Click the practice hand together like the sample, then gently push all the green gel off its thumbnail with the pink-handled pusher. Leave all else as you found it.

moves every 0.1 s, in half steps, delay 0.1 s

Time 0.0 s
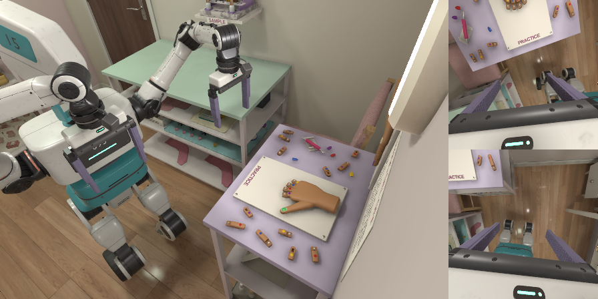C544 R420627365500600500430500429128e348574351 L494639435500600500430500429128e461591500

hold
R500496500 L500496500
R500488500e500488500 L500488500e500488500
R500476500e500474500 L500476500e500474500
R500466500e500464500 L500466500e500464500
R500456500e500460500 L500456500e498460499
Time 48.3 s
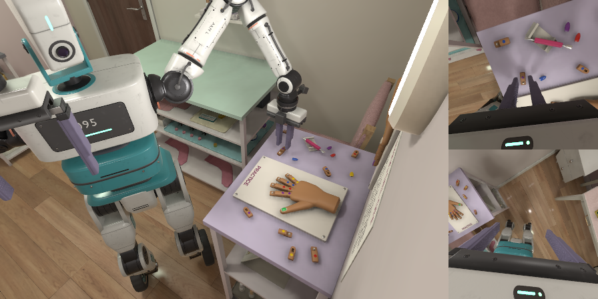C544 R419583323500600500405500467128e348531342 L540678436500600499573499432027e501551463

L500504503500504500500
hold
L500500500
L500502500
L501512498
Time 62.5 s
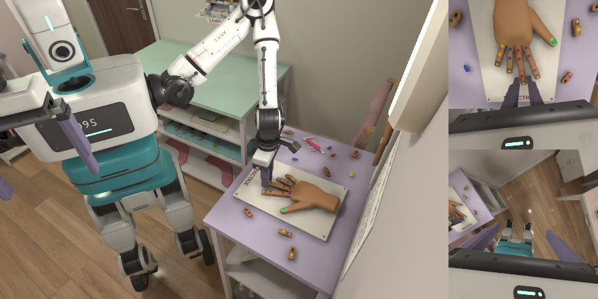C544 R419583323500600500405500467128e348531342 L520679395501600500455501411021e516555445

L523502488
hold
L503500500
hold
L500500500500500500479
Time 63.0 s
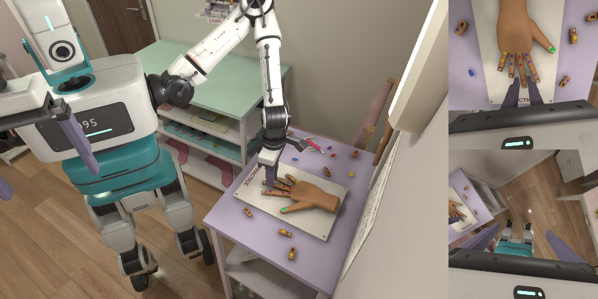C544 R419583323500600500406500467128e348531342 L523677393501600500455500411021e516556445

hold
hold
hold
hold
hold
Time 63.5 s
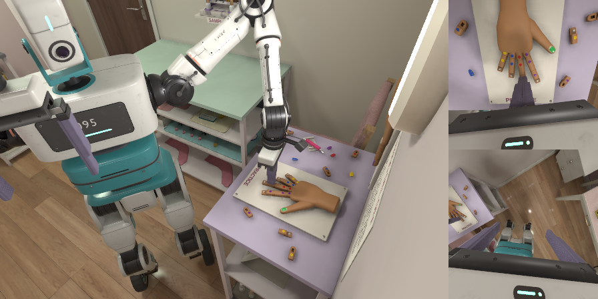C544 R419583323500600500405500467128e348531342 L523677393501600500455500411000e516556445

L500506500
L500514500
L501520498
L501526498
L500530500
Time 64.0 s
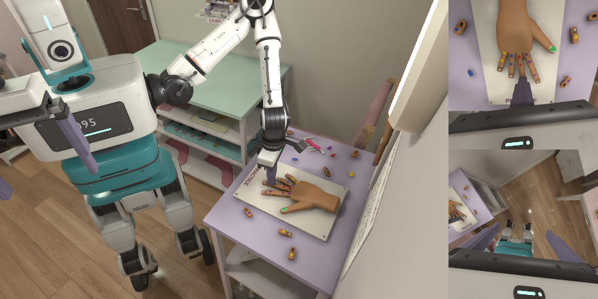C544 R418583323500600500406500467128e348531342 L523679393502600500455501411000e518557445

L500530500
hold
hold
L500514500
L500498500
L500486500
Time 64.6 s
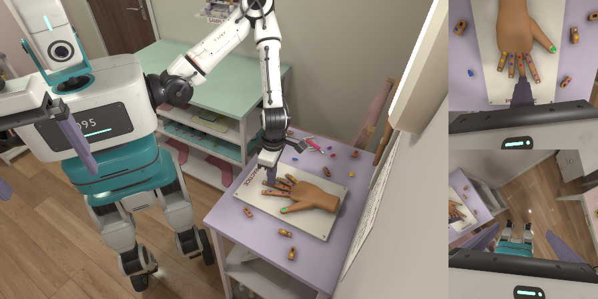C544 R419583323500600500405500467128e348531342 L523679393501600500455501411000e517557445

L502474504500500500527
L512478529
L524488558500502500500
L534496587499504502500
L541498606500506500500
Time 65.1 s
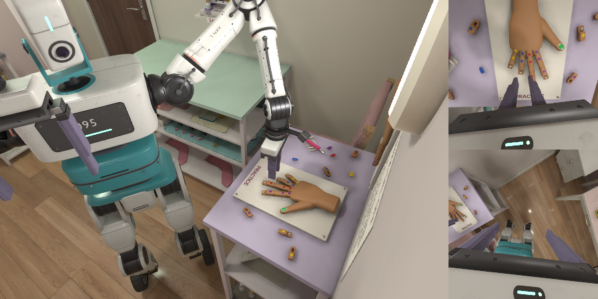C544 R419583323500600500406500467128e348531342 L527674402500600500454500411027e512553449

L546498613500506500500
L544502614500506500500
L544504614501506498500
L546506616503506500500
L546510616503506500500
